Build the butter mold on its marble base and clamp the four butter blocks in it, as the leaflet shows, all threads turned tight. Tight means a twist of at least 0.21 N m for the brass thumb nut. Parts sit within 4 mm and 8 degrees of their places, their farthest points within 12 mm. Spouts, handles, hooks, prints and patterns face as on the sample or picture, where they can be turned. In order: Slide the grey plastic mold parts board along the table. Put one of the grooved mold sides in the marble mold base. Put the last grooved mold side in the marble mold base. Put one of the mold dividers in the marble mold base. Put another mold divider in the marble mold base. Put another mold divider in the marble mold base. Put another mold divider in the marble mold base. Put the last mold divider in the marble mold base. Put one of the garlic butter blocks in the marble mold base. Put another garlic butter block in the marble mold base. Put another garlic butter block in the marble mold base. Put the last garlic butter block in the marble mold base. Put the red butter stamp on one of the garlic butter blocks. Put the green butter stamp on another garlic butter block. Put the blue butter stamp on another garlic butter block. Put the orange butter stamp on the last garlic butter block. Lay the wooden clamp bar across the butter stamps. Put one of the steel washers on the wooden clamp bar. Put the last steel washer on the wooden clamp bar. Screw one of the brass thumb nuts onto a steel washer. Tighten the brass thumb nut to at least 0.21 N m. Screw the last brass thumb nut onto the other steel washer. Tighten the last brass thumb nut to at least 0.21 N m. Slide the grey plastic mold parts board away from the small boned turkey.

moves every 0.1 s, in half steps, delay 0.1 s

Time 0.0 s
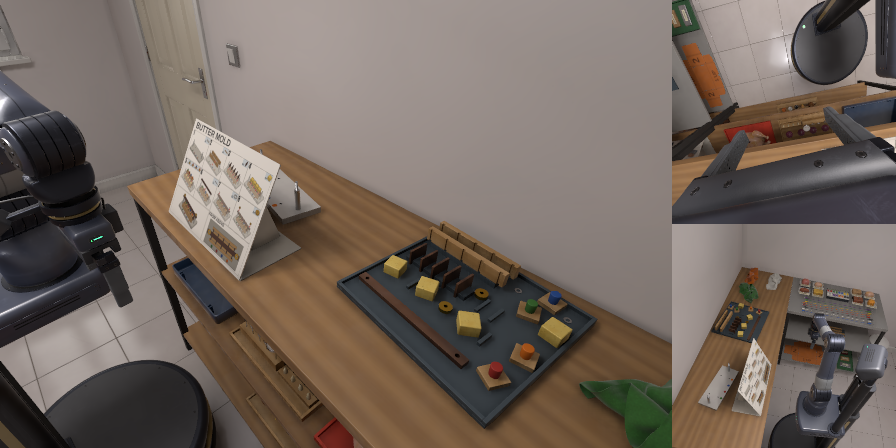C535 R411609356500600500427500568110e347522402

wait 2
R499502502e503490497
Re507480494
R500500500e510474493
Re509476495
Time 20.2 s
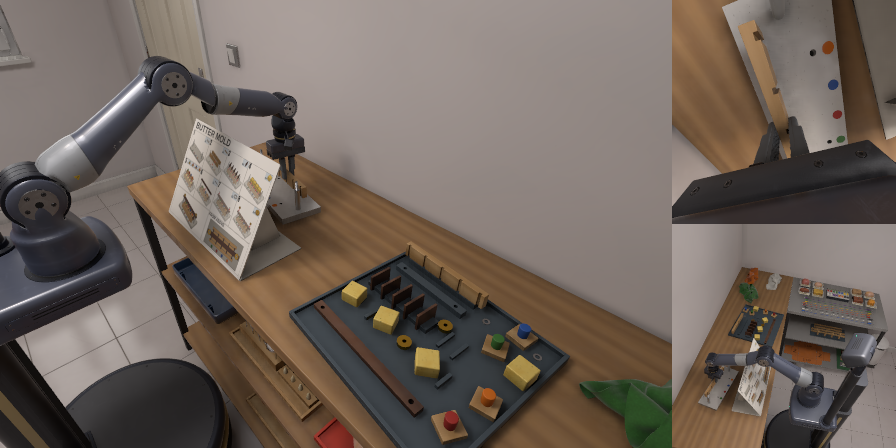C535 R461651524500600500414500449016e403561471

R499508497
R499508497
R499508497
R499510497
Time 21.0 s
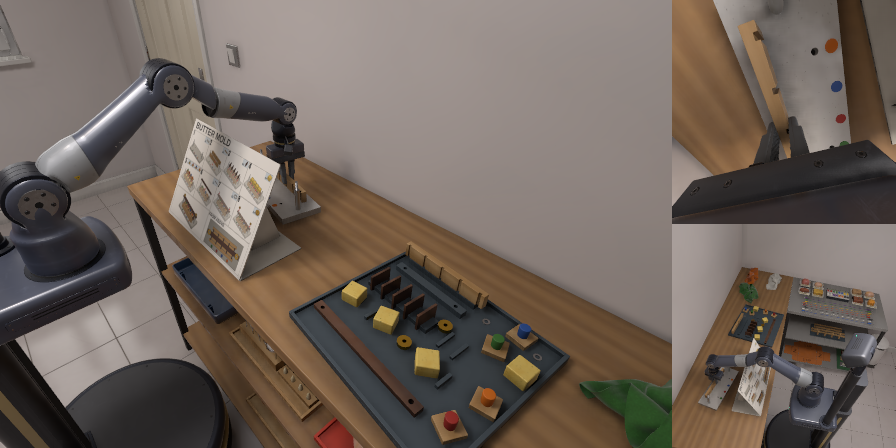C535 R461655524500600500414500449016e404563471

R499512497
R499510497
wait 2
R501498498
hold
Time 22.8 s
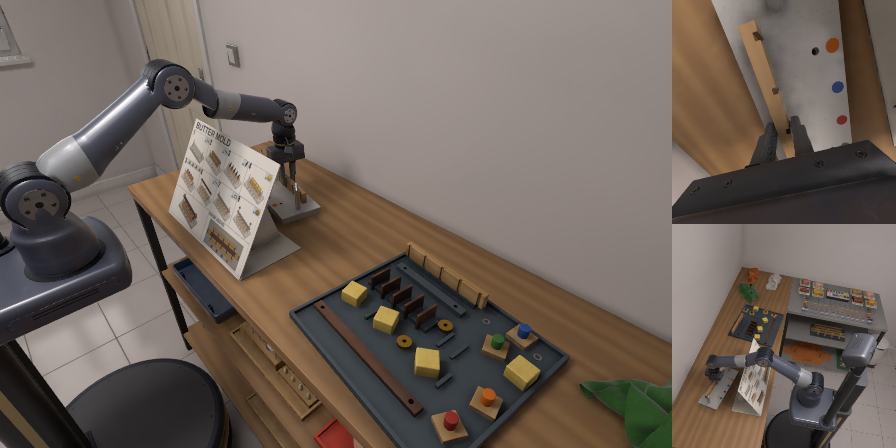C535 R461656524500600500414500449026e404563471

R501496498
R501482498
R504462495
R516442476500498500500
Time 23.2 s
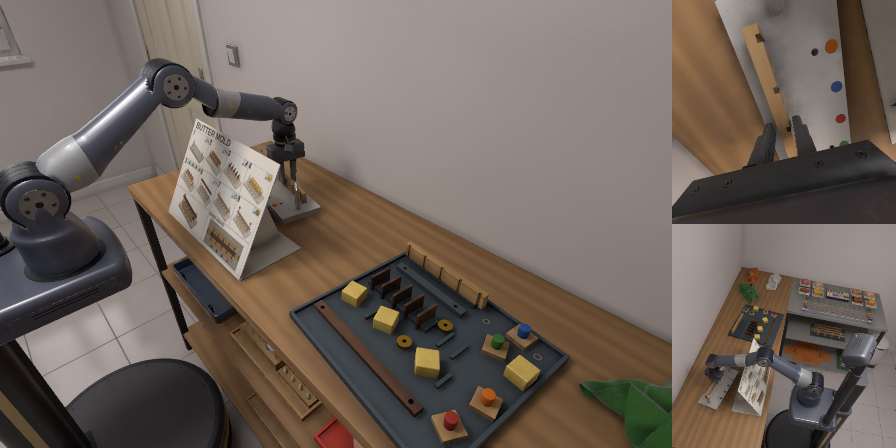C535 R461653524500600500414500448027e404563471

R534434455
R555442430500496500500
R570460410500494500500
R578480400
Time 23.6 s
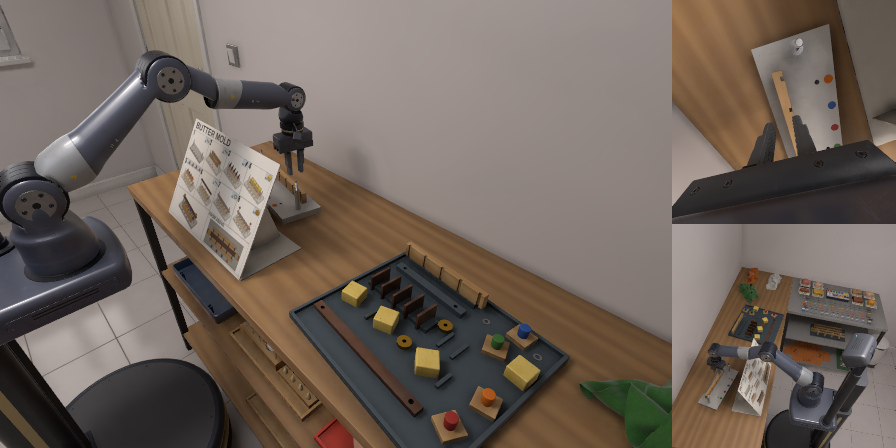C535 R473640510500600500416500446027e407557462

R581494396500496500500
R580502398500494500500
R578504400500494500500
R572510406
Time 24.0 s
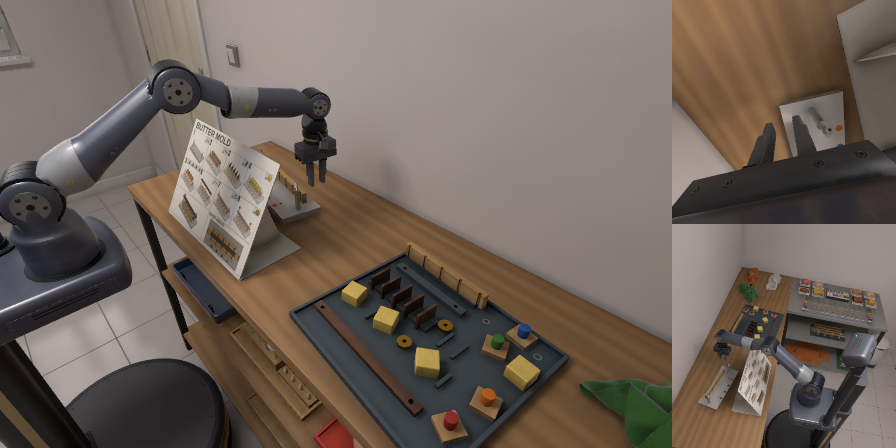C535 R491640487500600500418500443027e417562451

R563516418498498499500
R544522443498498499500
R526524467
R509514486
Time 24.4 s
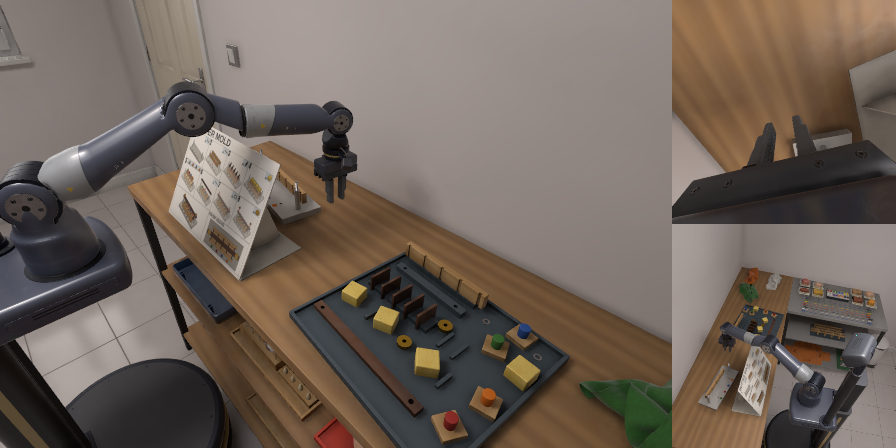C535 R501644474500600500419499442027e424571445

hold
hold
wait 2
R497498501
hold
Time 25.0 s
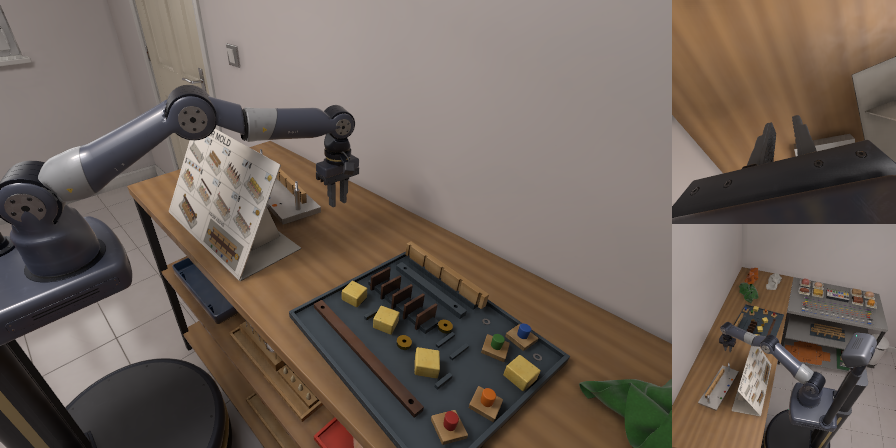C535 R502645474500600499419500442027e424571445

hold
hold
B500498500
B500491500
R498498499 B500481500
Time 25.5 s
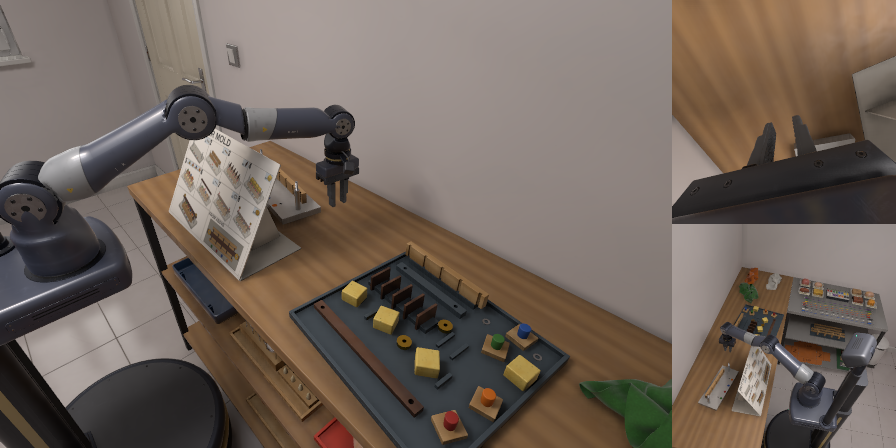C535 R502645474500600499419500442027e424571445

B500470500
B500460500
B500452500
R499500496 B500445500
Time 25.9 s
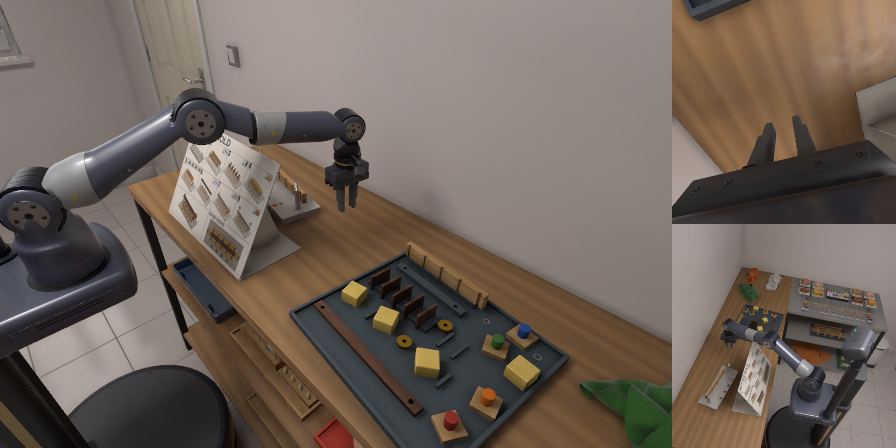C535 R509645465500600499419500442027e432571436

B500440500
B500435500
B500434500
B500434500
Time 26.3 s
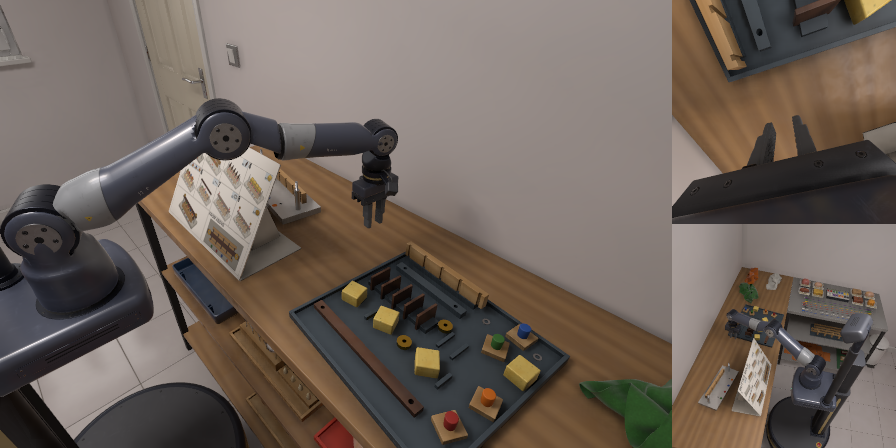C535 R527645446500600499419500442027e449571417

B500436500
B500439500
B500443500
B500448500
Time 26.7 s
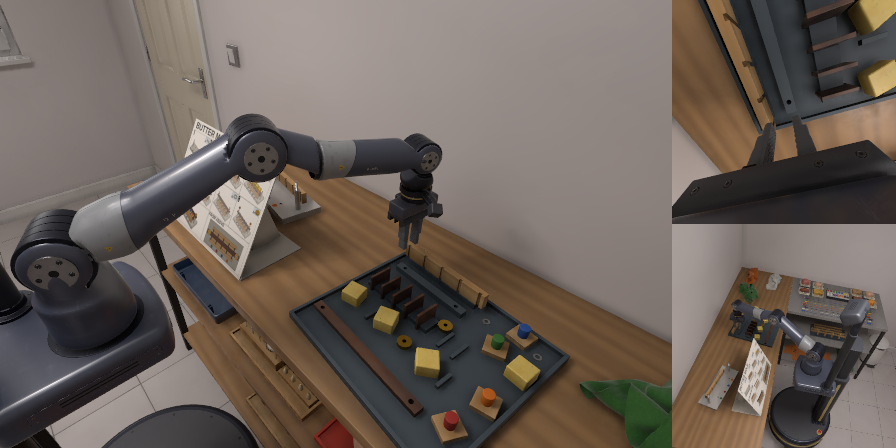C535 R548645422500600499419500442027e472571391

B500457500
B500467500
B500477500
B500487500
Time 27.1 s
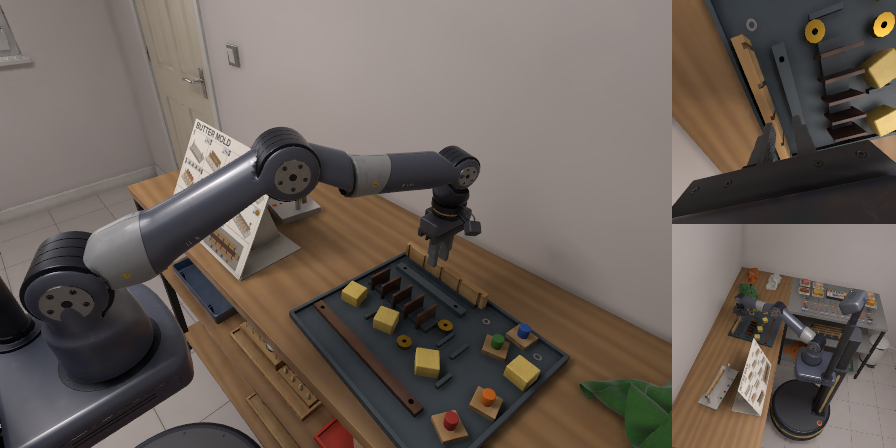C535 R560645409500600500419500442027e482571380

hold
hold
hold
hold
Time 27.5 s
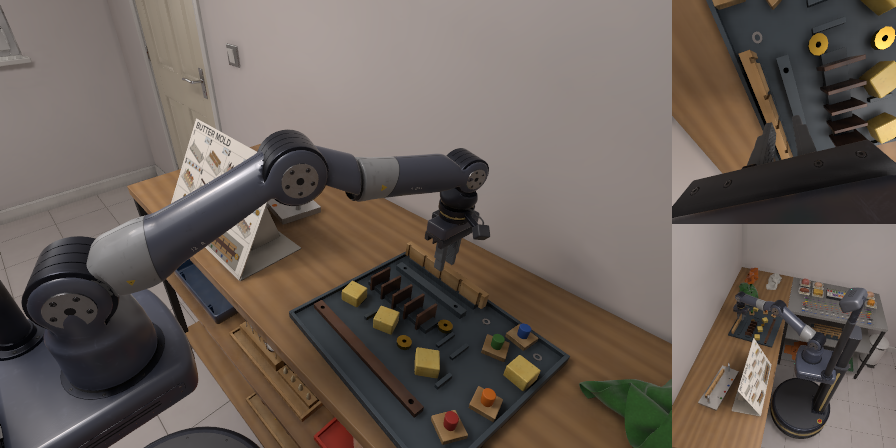C535 R561645408500600499419500442027e483571379

hold
R506496513
R512496527
R512508527
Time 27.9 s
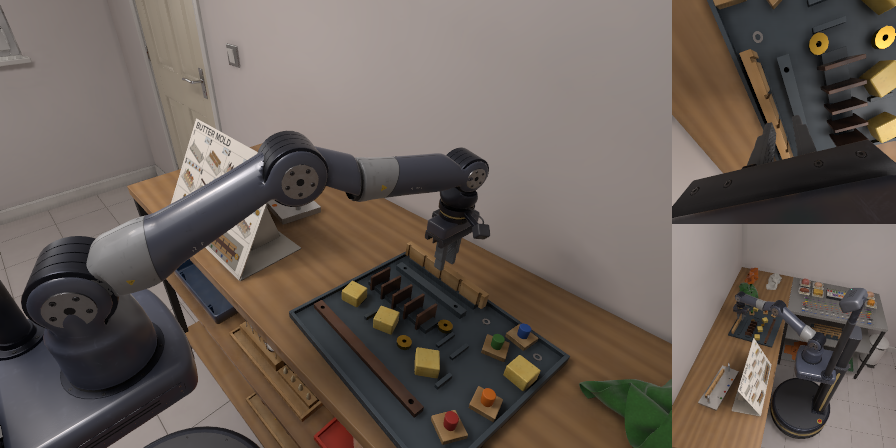C535 R561645409500600499419500442027e484573379

R507518517
R502514507
R499504502
hold
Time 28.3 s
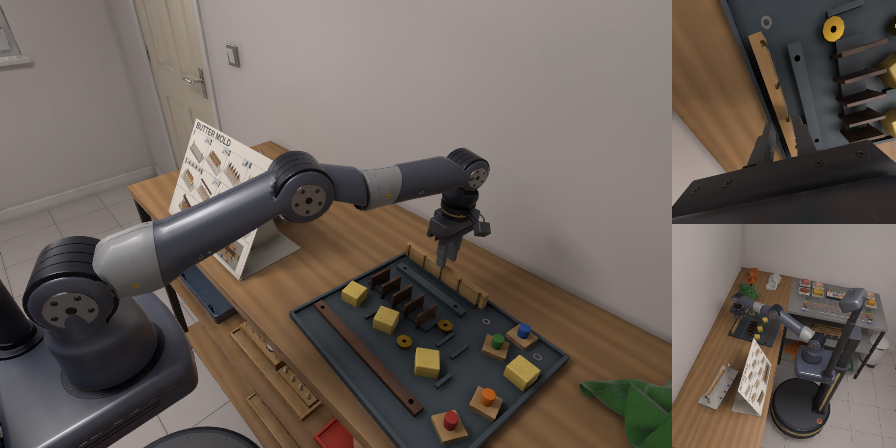C535 R564648413500600499419499442027e485581382

hold
R498508499
R496520499
R496528499
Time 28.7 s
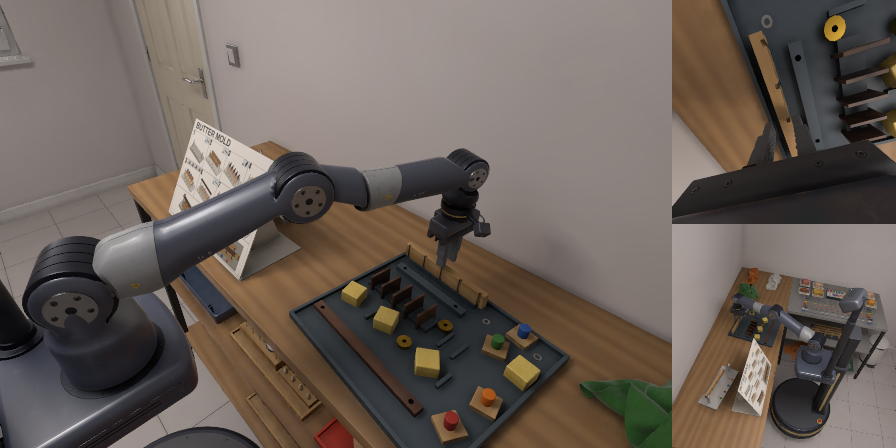C535 R564649413500600499419500442027e486582382

R498526499501500498500
R498522499
R498514499
R498508499
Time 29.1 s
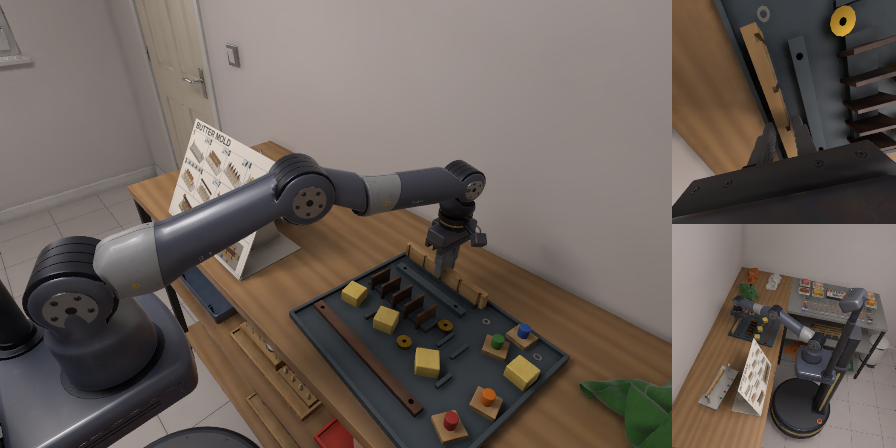C535 R563655413500600500419500442027e486583382

hold
hold
hold
R499498497500500500482
hold
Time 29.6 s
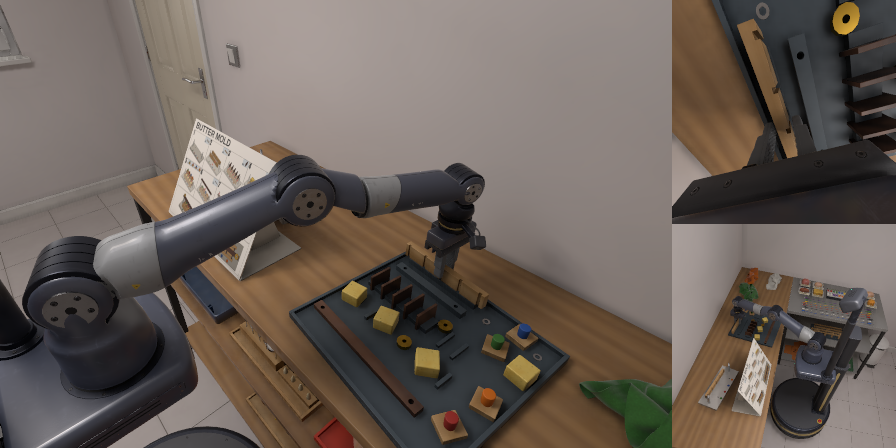C535 R563655413500600500419500442027e486583382

hold
hold
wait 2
R498492499
R498482499
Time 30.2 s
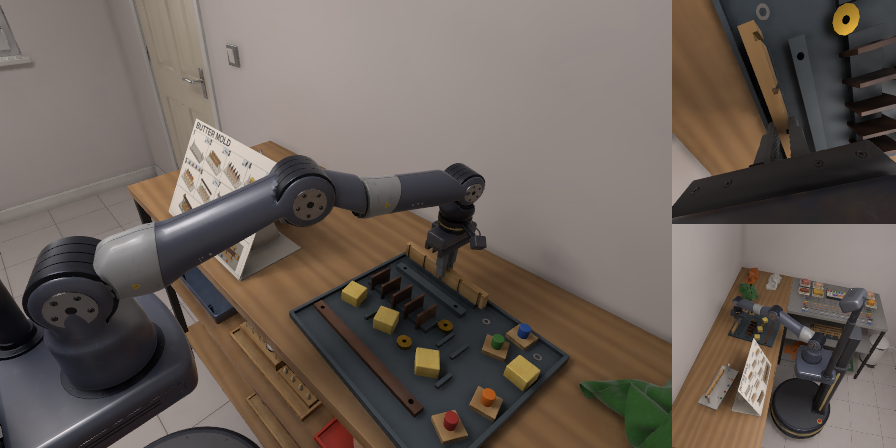C535 R563655413500600500419500442016e486583382

R497464501500502500500
R496450501500508500500
R492440504500518500500
R485438508500534500500
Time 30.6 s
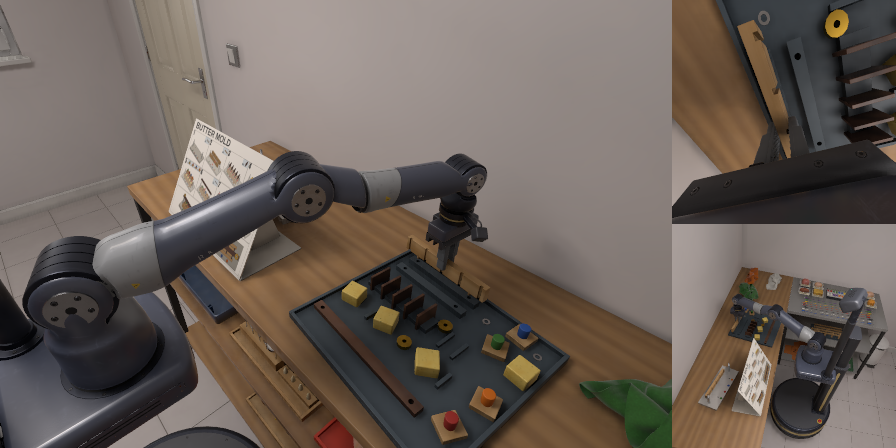C535 R563649413500600500417500444016e485580382

R479448512500542500500
R476466515500540500500
R471480518500540500500
R466486520500546500500
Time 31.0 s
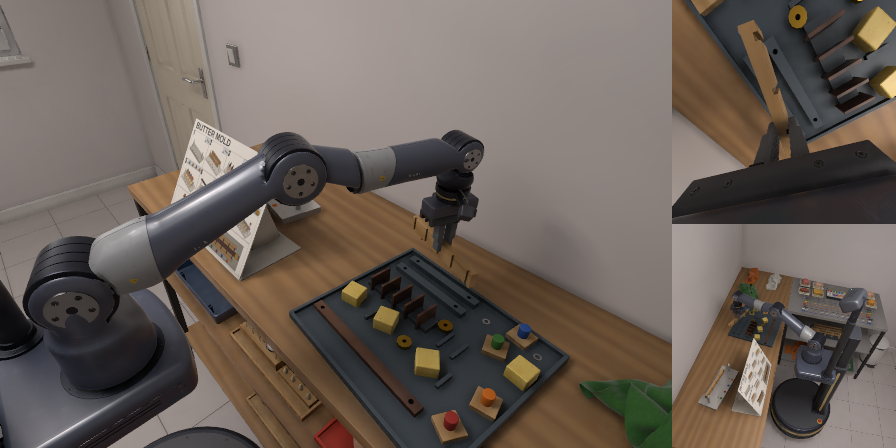C535 R560638416500600499405500469016e482572383

R460484525500554500500
R457482528502562501500
R456482530502564501500
R454482531500564500500
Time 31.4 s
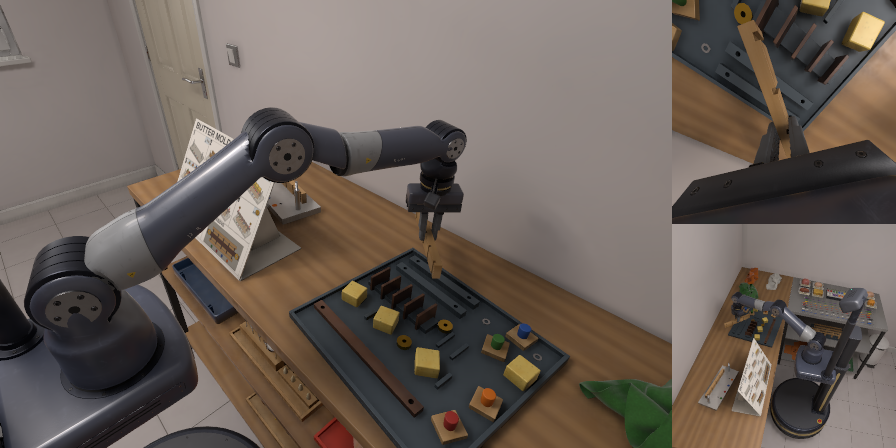C535 R551635422500600500401500515016e475561385

R454482529500564500500
R454482529500564500500
R454482529499564502500
R454482529500564500500
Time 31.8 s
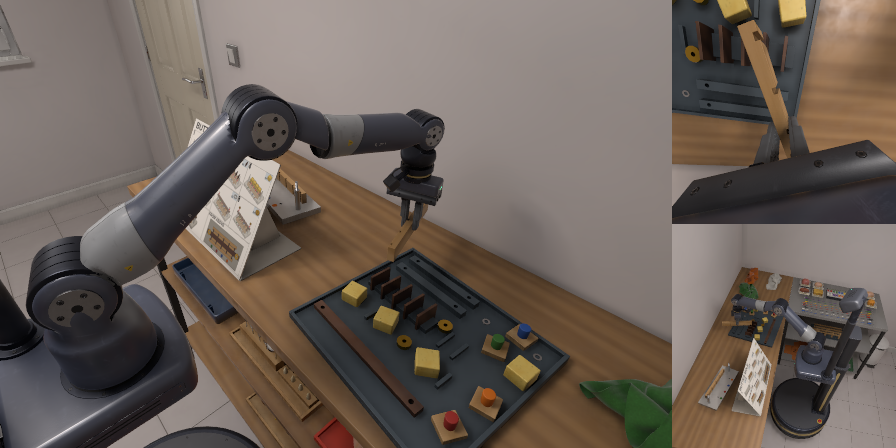C535 R542632428501600500416501554016e470555387

R454482529502566501500
R454482529502564501500
R454484529500564500500
R454484529500564500500
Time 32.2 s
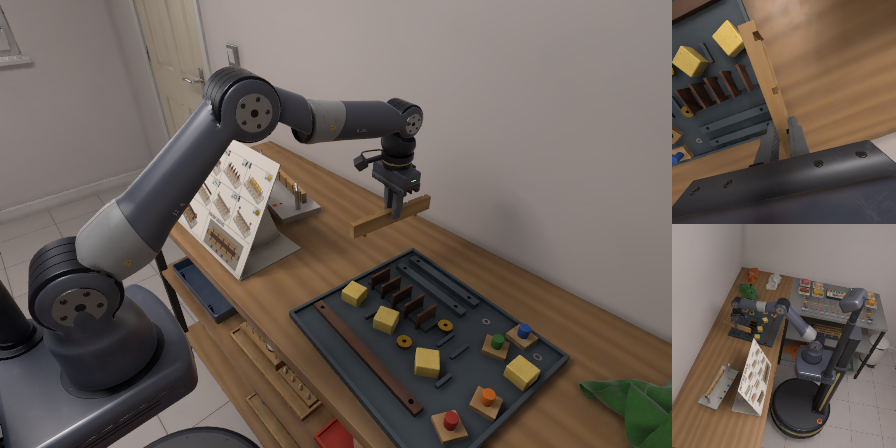C535 R532629435500600500451500587016e464549390

R454482529500564500500
R457482528502564501500
R454482529501564503500
R454484529499564502500
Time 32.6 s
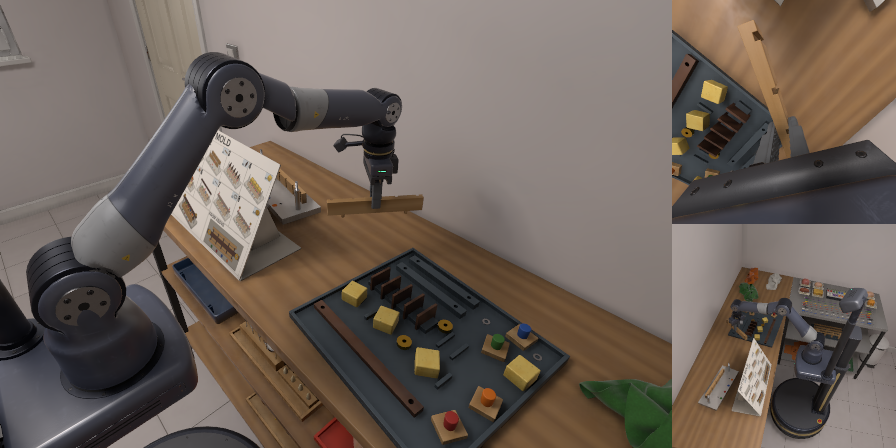C535 R523626442501600500497500600016e458544392

R454486529500564500500
R454486529500564500500
R454486529500566500500
R454490531500564500500
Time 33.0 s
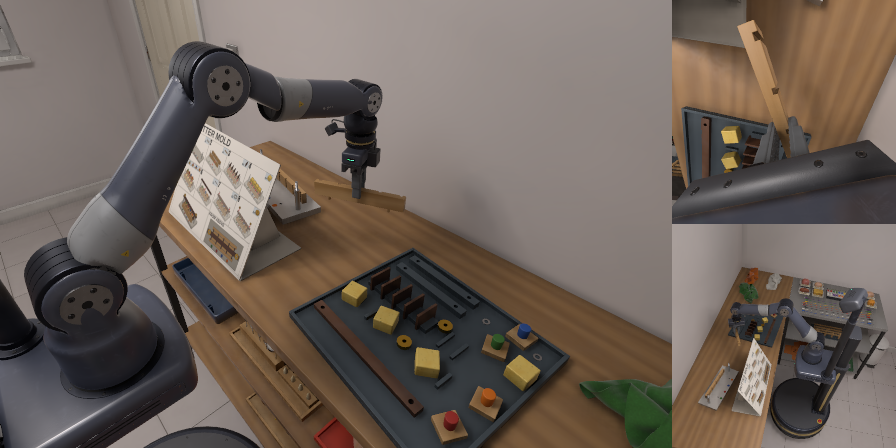C535 R513623448500600500545500589016e453541394

R451494532502560501500
R444498536502556501500
R449506532500542500500
R466518520500522500500
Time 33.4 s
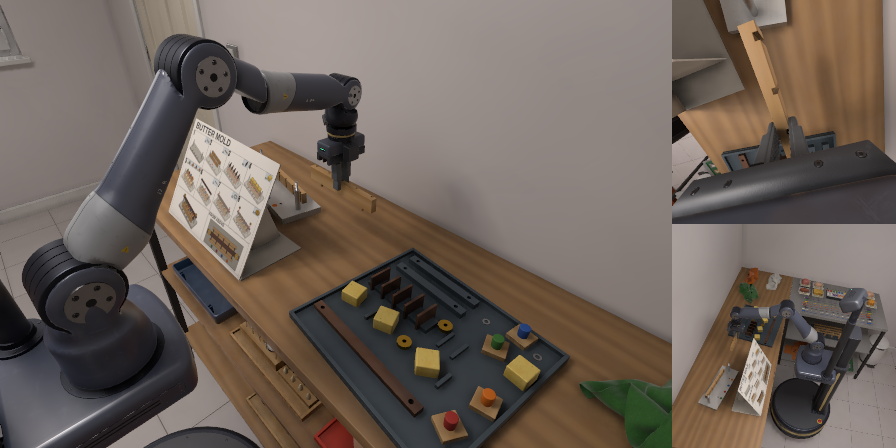C535 R500622457500600500582500557016e446539397

R482520509500510500500
R493508502
hold
hold
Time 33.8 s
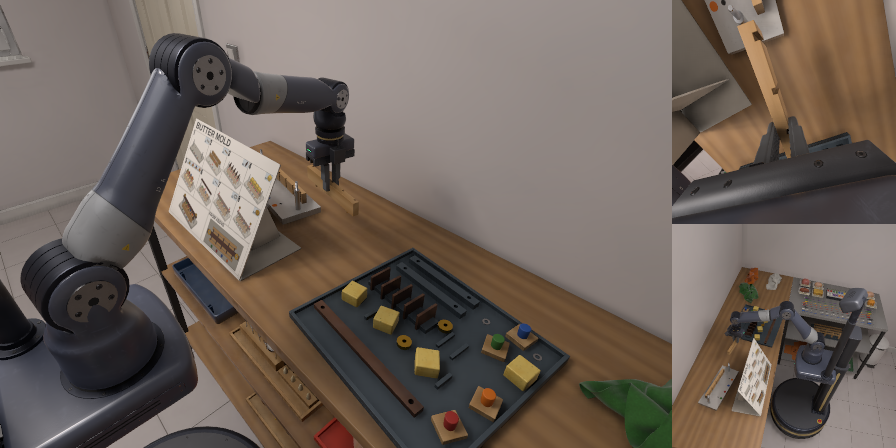C535 R497625459500600500586500551016e445539398

hold
hold
hold
R502498494
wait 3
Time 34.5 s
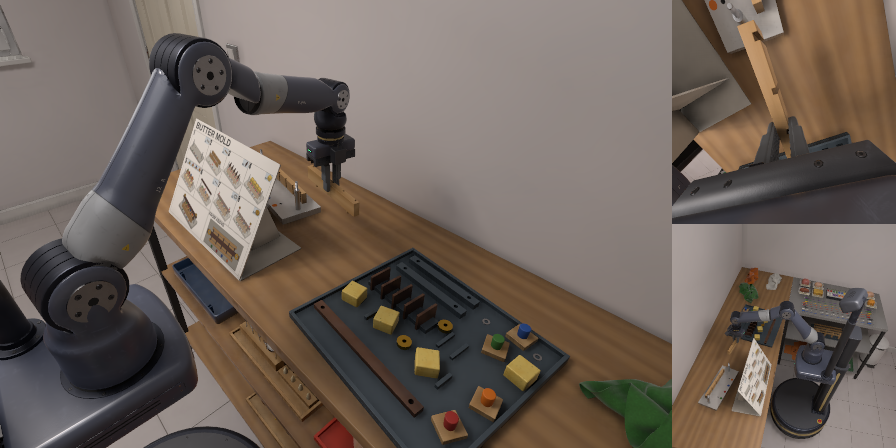C535 R497625459500600500586500551016e445539398

B500501500
B500506500
B500517500
B500529500
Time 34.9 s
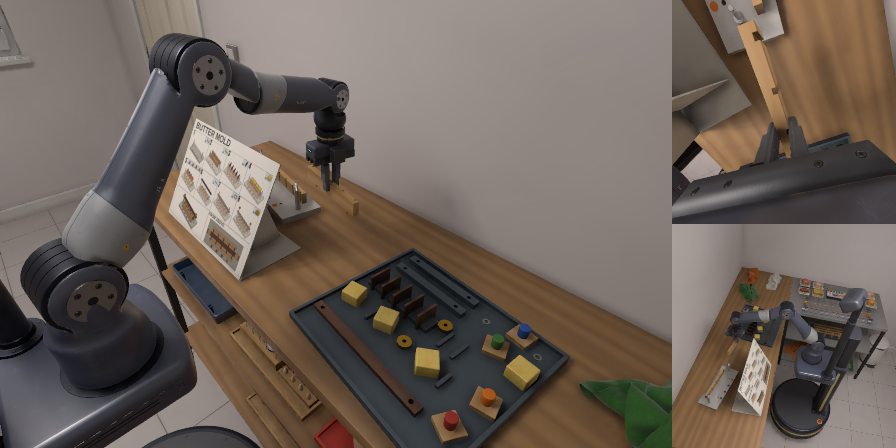C535 R497625460500600500586500551016e445539399

B500540500
R496498501 B500549500
B500556500
B500561500
